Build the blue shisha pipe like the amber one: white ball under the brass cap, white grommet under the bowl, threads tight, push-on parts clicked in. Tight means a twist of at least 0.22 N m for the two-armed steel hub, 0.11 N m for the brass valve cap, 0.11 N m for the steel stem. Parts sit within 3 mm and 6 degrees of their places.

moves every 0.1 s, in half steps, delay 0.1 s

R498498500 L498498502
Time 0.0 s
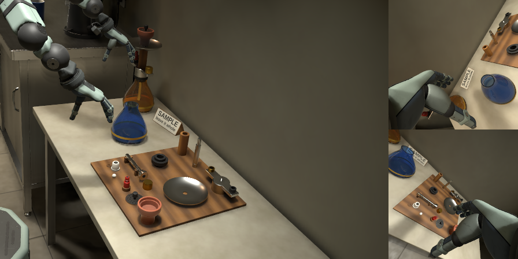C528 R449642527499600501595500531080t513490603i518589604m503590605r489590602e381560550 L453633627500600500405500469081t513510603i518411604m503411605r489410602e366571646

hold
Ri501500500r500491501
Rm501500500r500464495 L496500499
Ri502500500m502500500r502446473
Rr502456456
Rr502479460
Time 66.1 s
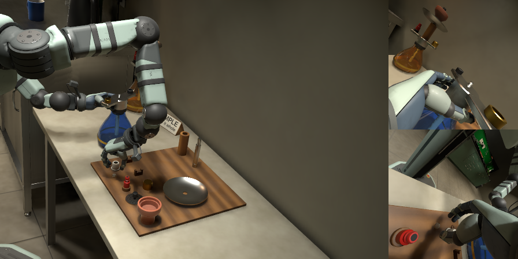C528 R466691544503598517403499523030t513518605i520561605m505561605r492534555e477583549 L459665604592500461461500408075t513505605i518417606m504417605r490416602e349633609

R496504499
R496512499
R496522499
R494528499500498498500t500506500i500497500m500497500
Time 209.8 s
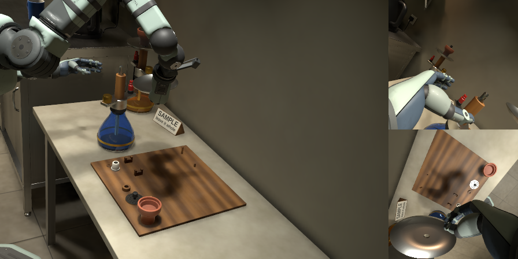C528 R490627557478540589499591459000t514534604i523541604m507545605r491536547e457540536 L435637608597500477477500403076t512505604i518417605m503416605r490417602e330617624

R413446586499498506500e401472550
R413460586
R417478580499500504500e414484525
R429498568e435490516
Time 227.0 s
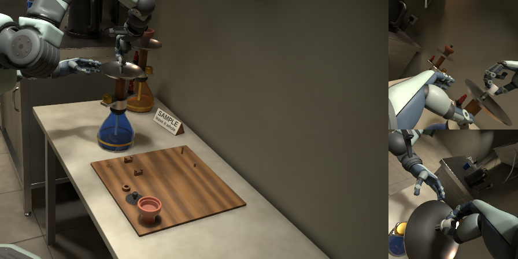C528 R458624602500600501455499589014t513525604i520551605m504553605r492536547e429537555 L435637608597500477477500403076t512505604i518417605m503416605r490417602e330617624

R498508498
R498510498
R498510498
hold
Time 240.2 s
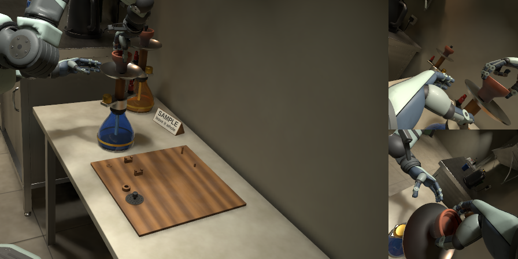C528 R457621601500600502455498589058t513504604i521574605m506575605r492536547e428536554 L434637608597500477477500403076t512505604i518417605m503416605r490417602e330617624

R502534496
R502534496
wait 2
R502526496
R502518498
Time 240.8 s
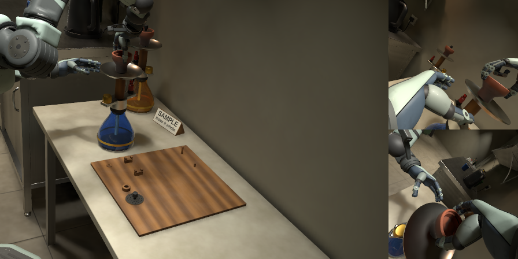C528 R457621602501600503455498589058t512503604i520573605m505575605r492536547e428536554 L434637608597500477477500403076t512505604i518417605m503416605r490417602e330617624

R502508500496500501500
R500500498
R500494498
R498492498
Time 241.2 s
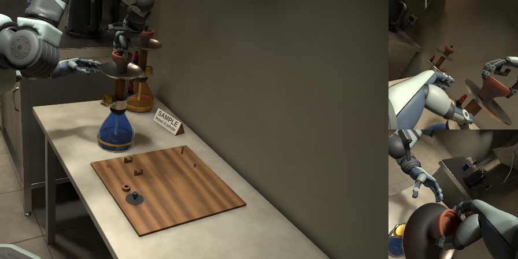C528 R457621602500600501455499589058t513503604i520574605m505575605r492536547e428536554 L434637608597500477477500403076t512505604i518417605m503416605r490417602e330617624

R498492498
hold
hold
hold
Rt502534494i498483499m500483497
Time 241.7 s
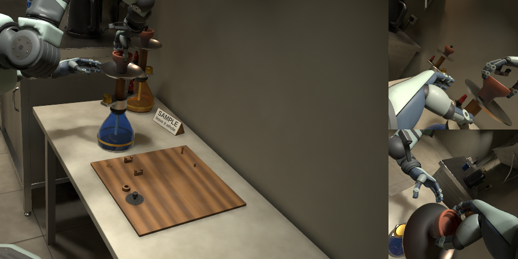C528 R457620602500600501455499589058t513503604i520574605m505575605r492536547e427535553 L435637608597500477477500403076t512505604i518417605m503416605r490417602e330617624

R498494498500502500500t500512500i499494500m500494500
Rt500499500i500501500m500501500
R498494498500498498500
hold
Rt500501500i500501500m500501500 L498500498
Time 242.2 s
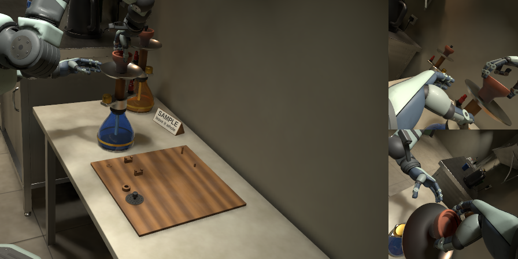C528 R457620602500600501455499589063t513500604i521576605m505577605r492536547e427535553 L435637608597500477477500403076t512505604i518417605m503416605r490417602e330617624

R498490498t500499500i500502500m500502500
R498480498t499494500i500506500m500507500r500499503
R505466491500502500500t499491500i499509500m500510500r500498505
R516456482498506502500t499491499m500510500r500498505
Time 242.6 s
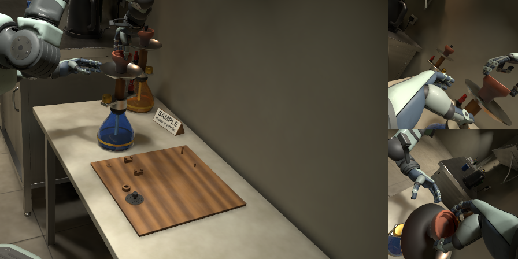C528 R458617602500600501455499589071t513497604i521580605m505582605r492535548e427534552 L435637608597500477477500403076t512505604i518417605m503416605r490417602e330617624

R537460464500514502500t500495499i499506499r500499505
R557476445500522500500t500504501i500497500m500498500r500500505e519490474
R570504424500532500500t500510501i500493500m500492500e525496479
R572532412500538500500t500512501i500490500m500489500
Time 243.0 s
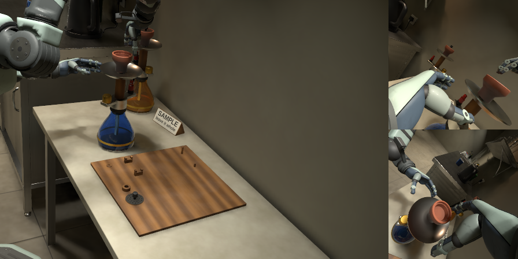C528 R468610593500600501467500594080t512493604i520585605m505587605r492534555e429531546 L435637608597500477477500403076t512505604i518417605m503416605r490417602e330617624

R566552406500540500500t500512500i500490500m500489500
R559566403500540500500t500510500i500489500m500489500
R546574403500540500500t500510500i500489500m500489500
R539580402498540500500t500511500i500489500m501489500
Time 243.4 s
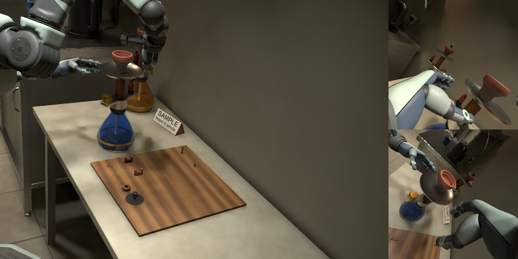C528 R482622573500600501497499600053t513507605i520571605m505573605r492534556e438532542 L435637608597500477477500403076t512505604i518417605m503416605r490417602e330617624

R529584401498540500500t500504500i500495500
R520586402498542500500t500503500i500495500m500495500
R512590403500542500500t500503500m500496500e580542474
R506590406500540500500t501509499i500495500m500495499r500500499
